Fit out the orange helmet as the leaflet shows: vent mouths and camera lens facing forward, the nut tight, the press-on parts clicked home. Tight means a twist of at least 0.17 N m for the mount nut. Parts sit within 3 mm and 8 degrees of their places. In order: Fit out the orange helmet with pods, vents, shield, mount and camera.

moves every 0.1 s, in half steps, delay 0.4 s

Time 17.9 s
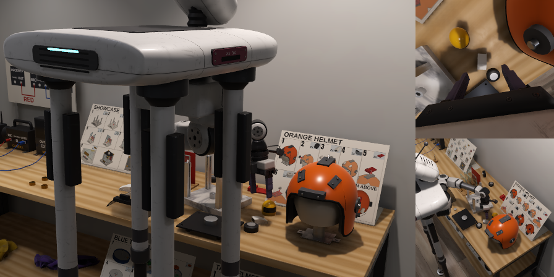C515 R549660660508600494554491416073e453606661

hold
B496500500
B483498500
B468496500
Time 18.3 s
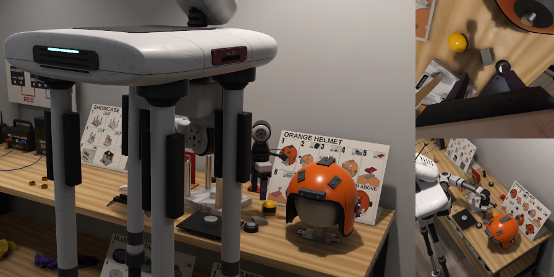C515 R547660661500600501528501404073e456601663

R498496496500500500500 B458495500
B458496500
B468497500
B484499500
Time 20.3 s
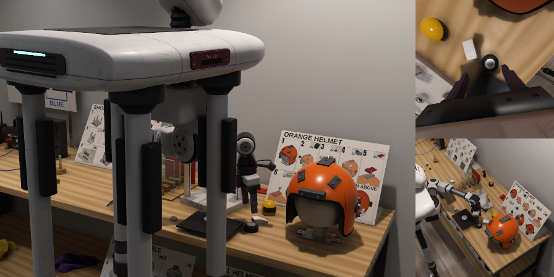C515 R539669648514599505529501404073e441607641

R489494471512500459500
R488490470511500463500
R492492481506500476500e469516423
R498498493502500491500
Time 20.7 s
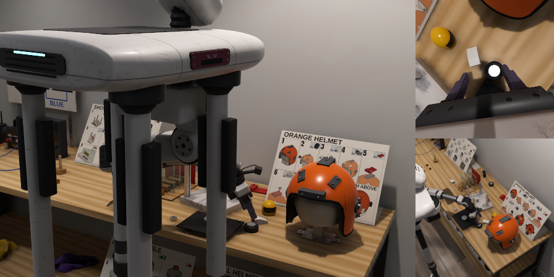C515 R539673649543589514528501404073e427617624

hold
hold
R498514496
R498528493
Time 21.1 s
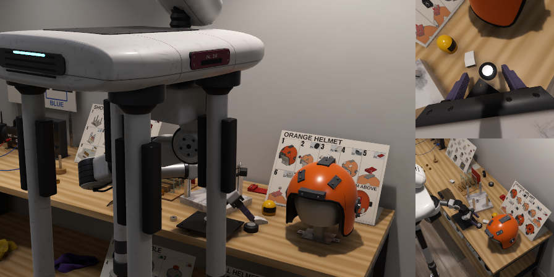C515 R537672644561577519529500404073e416623601

R504536498
R512538501
R518534503
R518528503
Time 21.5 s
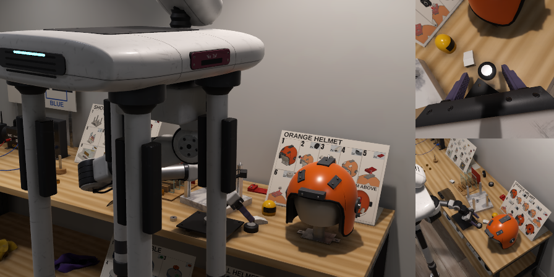C515 R537674643561577518528500404073e416624601

R518520503
R512514504
R506508502
hold
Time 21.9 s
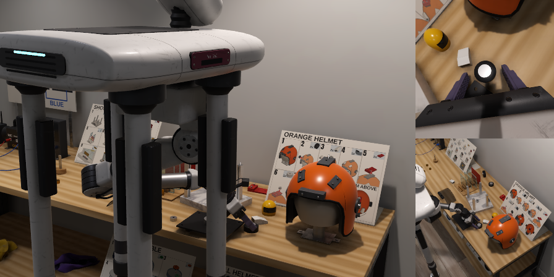C515 R539681644561577518529500404073e418628600

hold
R500500500500500500460
R500500500500500500460
R500500500500500500460
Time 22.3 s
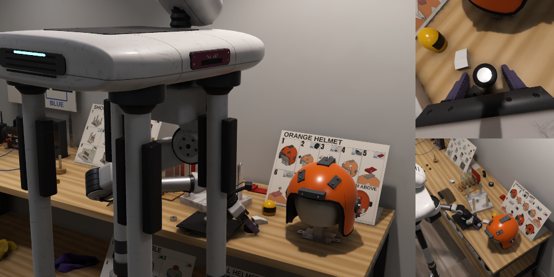C515 R542684644561577518529500404073e421631602

hold
R500500500500500500460
R500500500500500500460
R500500500500500500490
R500500500500500500490
R500500500500500500490
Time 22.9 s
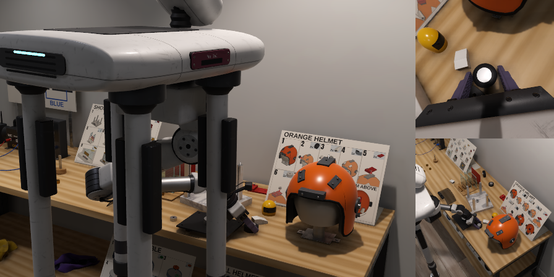C515 R542684644561577519529500404052e421631602

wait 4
R500480500
R500462500496498499500
R503462500482486494500
R503470500466472489500
R504474501455464486500
R504476501450464487500
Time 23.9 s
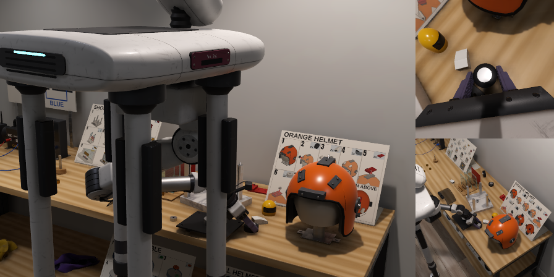C515 R542683644561577519529500404051e421631602

R506476502447464487500
R508474503447464490500e517526501
R512472504446466491500
R514468505445466493500
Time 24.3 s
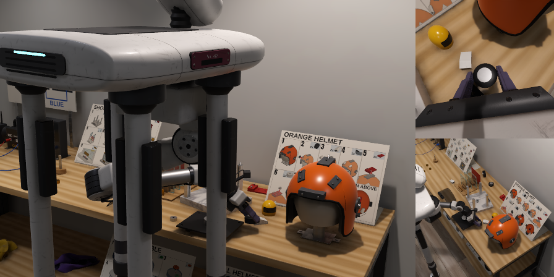C515 R542675644564576513544478413051e421632601

R515464507445466496500
R515462509444466497500
R518460509444464500500
R520458510446462501500
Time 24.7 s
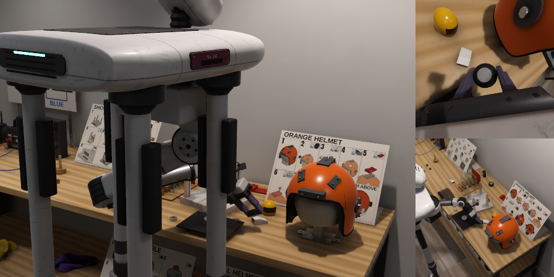C515 R544670645568574500561444443051e425637602

R521458511445460503500
R521456511445460503500
R520454510446458504500
R519454512447456507500e516492528
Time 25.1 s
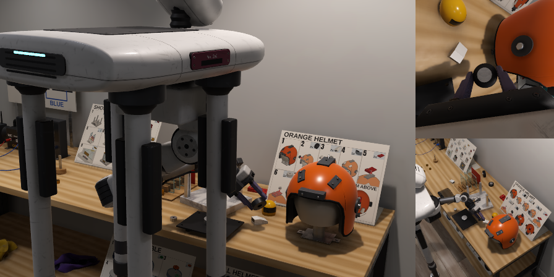C515 R547662646570570488569429488051e429639608

R520454510447456507500e515490529
R520454510447458507500
R518456509447462507500
R515460507452468506500
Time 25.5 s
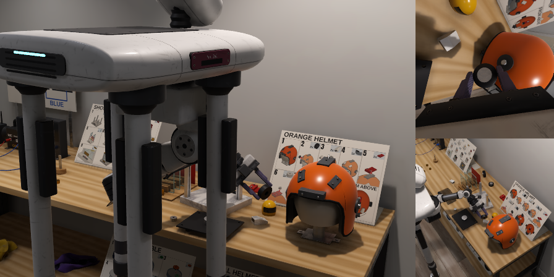C515 R552652649572567482568436537051e433637616

R509476505469480504500
hold
hold
hold
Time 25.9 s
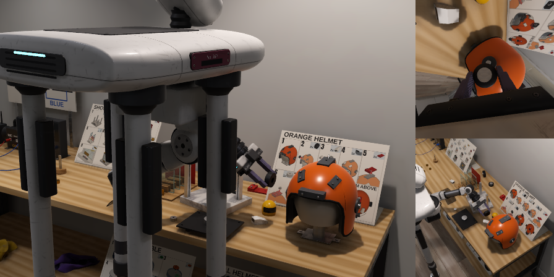C515 R556642651574564479553463576051e436634622

R504514501
R510528503
R516538502
R518542503
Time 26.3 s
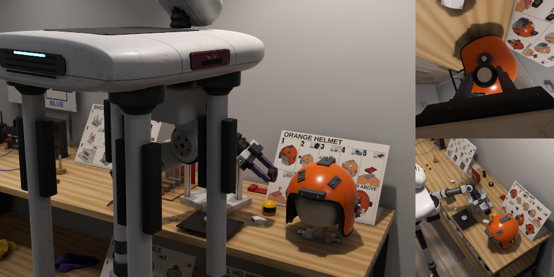C515 R557639651575562477547475585051e437632625

R519542502
R520538500500500503500
R521530496
R519522495
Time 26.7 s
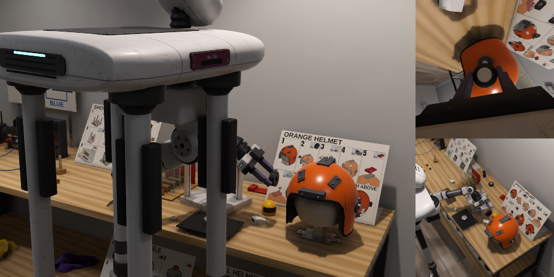C515 R559644652575562477547475585051e438634624

R518512493
R515504494
R512500494e510508500
R510498493
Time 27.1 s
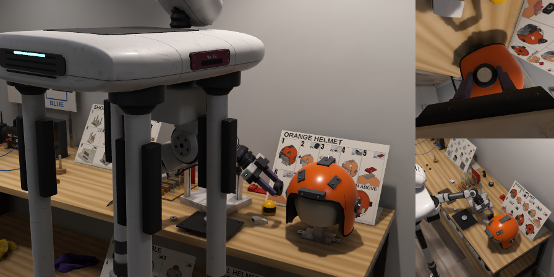C515 R563652652574563477547475585051e441637625

R510498493
R512500494
R515500491
R516500489
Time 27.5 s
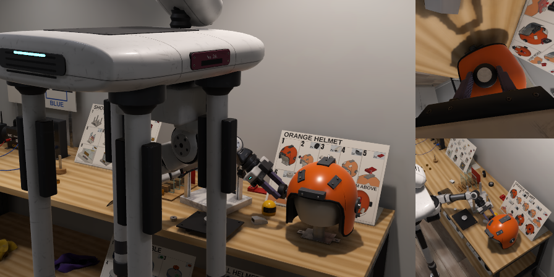C515 R566654651574563477547475585051e443638625

R520500487
R524500486
R522500484
hold
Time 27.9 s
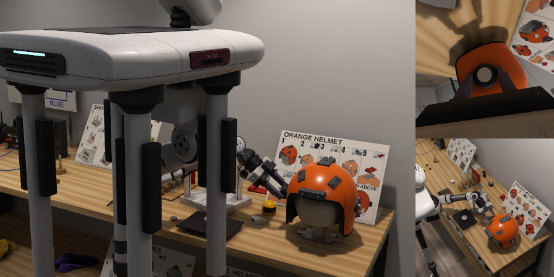C515 R569654650574563478547475585051e444638626

hold
R512500491
R502498497
R498498499
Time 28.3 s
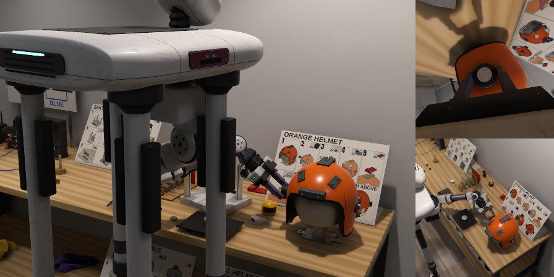C515 R569654649573564479547475585051e445638627

R497498500
R497498500
hold
hold
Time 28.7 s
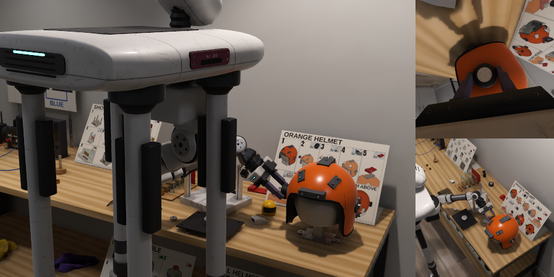C515 R569654649574564478546475585051e445638627

R498500499
R501500498500500500523
hold
hold
hold
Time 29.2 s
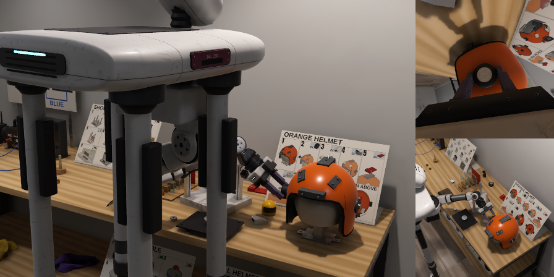C515 R569654649574563478547475585051e445638626

hold
hold
hold
hold
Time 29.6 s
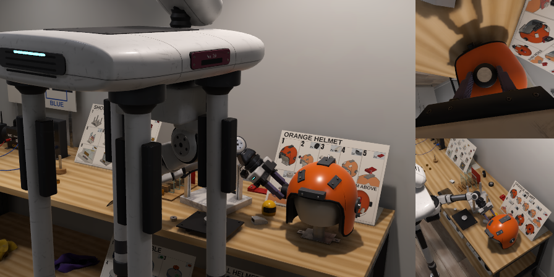C515 R569654649574563478546475585058e444638627

R484486505
R470474512
R465470529505498509500
R470474545510496520500
R480486565514494531500
